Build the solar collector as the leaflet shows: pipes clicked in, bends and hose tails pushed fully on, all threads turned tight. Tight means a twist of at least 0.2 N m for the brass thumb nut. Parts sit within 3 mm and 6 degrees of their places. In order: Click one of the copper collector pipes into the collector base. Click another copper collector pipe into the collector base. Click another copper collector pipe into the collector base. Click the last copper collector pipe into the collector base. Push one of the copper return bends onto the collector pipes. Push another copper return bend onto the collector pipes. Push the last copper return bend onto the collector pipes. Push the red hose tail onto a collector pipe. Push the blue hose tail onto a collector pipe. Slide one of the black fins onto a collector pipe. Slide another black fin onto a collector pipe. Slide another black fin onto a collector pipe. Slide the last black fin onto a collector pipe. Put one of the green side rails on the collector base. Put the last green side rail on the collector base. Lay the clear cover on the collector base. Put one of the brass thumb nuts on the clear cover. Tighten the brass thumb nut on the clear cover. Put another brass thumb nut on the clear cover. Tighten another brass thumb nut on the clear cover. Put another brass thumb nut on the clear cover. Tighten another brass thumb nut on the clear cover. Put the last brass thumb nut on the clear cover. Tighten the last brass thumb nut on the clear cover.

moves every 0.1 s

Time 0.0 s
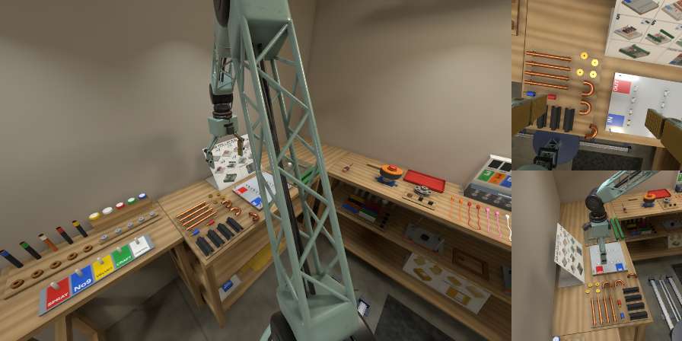C532 R463617455500600500569500572176e500473360

R500500500500500500460
R496503499500497500460
R491508497500493500460
R482515494500486500460
R473522490500479500460
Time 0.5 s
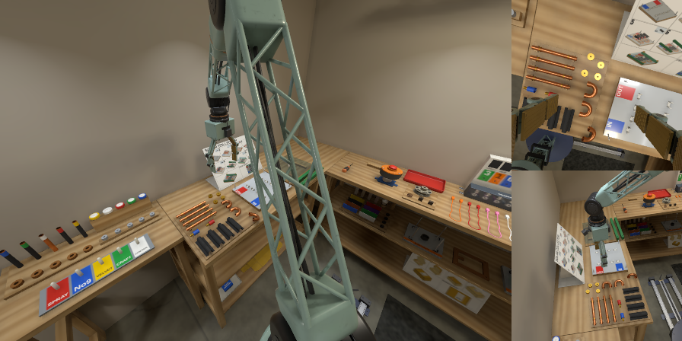C532 R458622453500600500557500582137e497474361

R465529487500474500460
R461533486500471500460
R459533486500469501460
R459534485500468501460
R459534485501468501460
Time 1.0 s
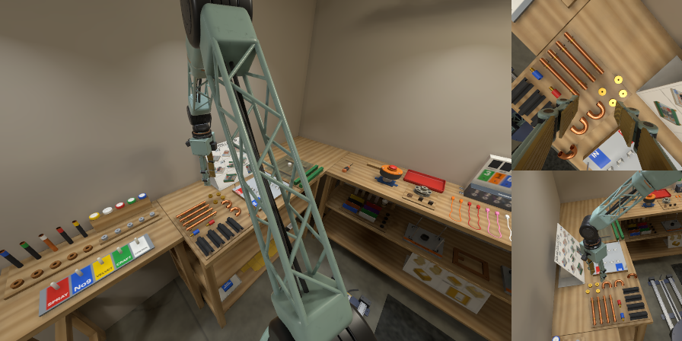C532 R437639445501600499505501600065e483481364

R459534485501468501460
R459534485500468502469
R459535485500468502500
R462534486500469501500
R464533487500471501500
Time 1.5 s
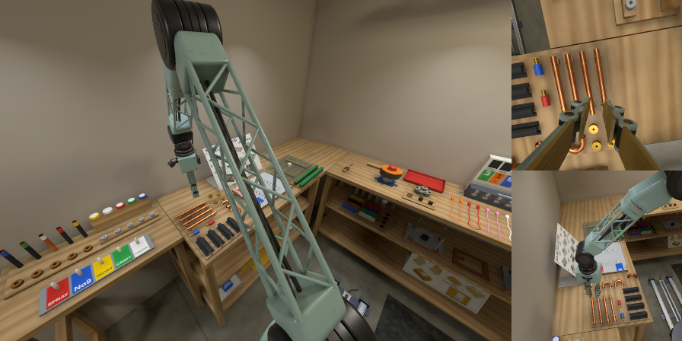C532 R416658437502600500448501585027e467491367

R472532490500476502500
R481529494500482502500
R489523497500488502500
R495517499
R500509500500499501500
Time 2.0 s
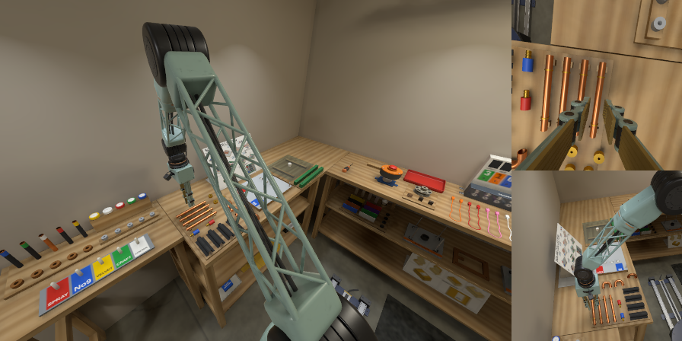C532 R408670434501600499429501570027e458500370

hold
R500500500501500501500
hold
hold
R500502501
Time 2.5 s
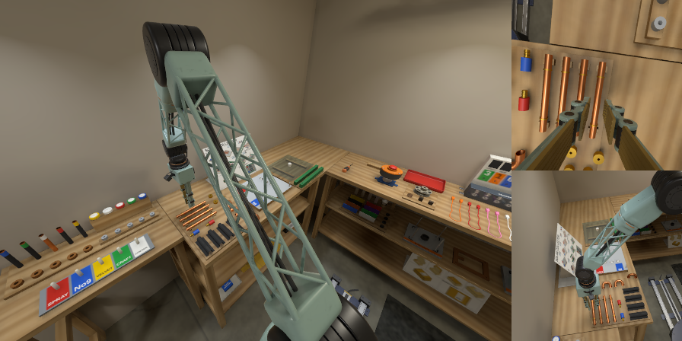C532 R408671434500600500429500570027e458500370

R500508501499500500500
R500515501
R500521501
R500522501
R499517501
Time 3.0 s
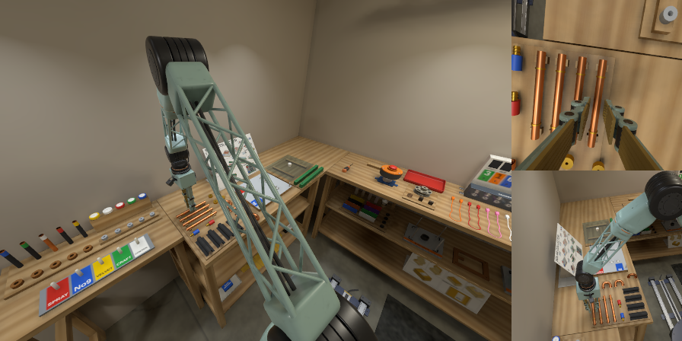C532 R408680435500600499429501570027e456505374

R500511500500500500473
R500505499
R500503500
hold
hold
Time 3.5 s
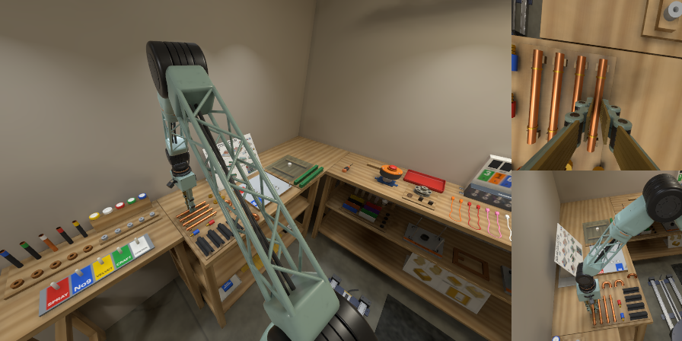C532 R408682435500600499429501570014e455507375

hold
hold
R500491500
R501481501
R505467503
R511461507
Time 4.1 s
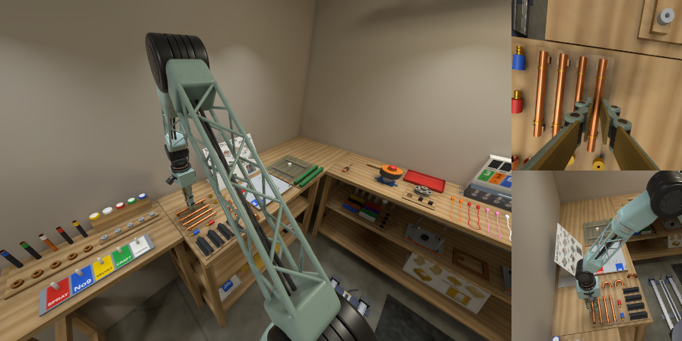C532 R409675435500600500429500570014e458502372

R525464517
R539476527
R549489533
R551496534
R551500534
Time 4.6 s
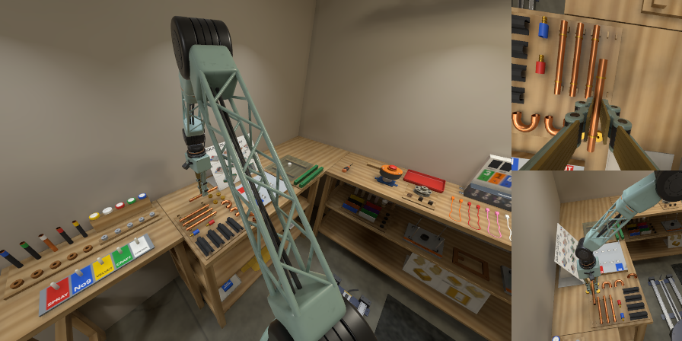C532 R429663449499600498429500570014e473497377

R551501534
R551500534
R551500535
R551501535
R551501534
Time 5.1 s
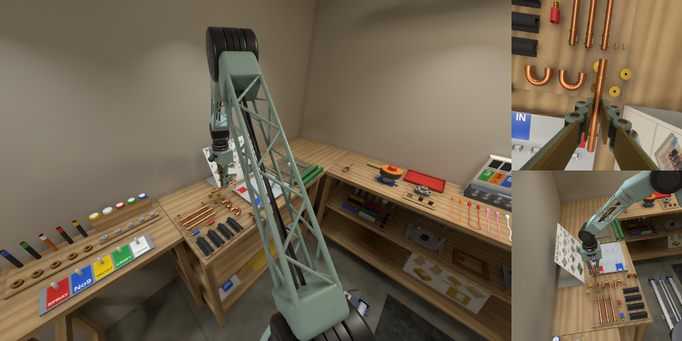C532 R456663468499600498429501570014e489500387

R551500534
R551500535
R551500534
R550500534
R548501532502501499500
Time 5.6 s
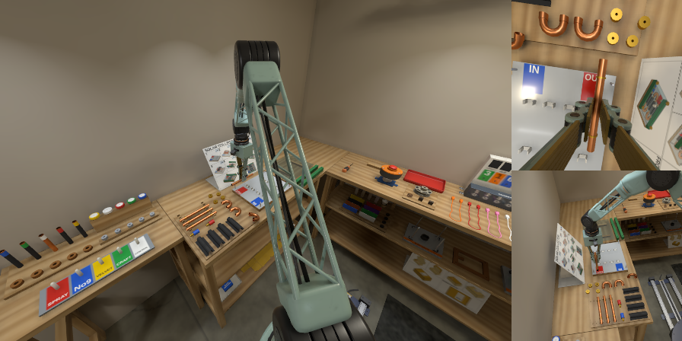C532 R483663487499600498429501570014e504506398

R544503530
R536505525
R527506519
R515510511
R506511504
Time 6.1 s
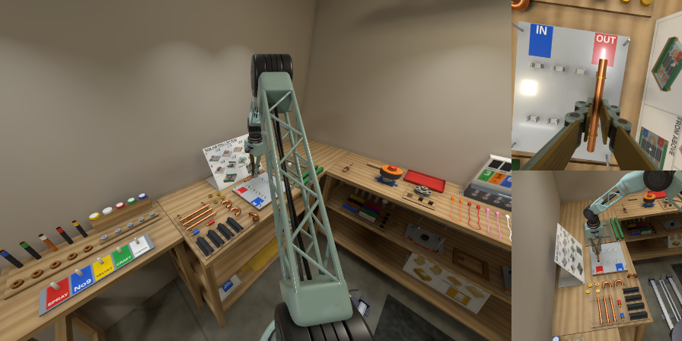C532 R500666499499600498429500571014e514513404

R500507500
hold
hold
hold
R499503501
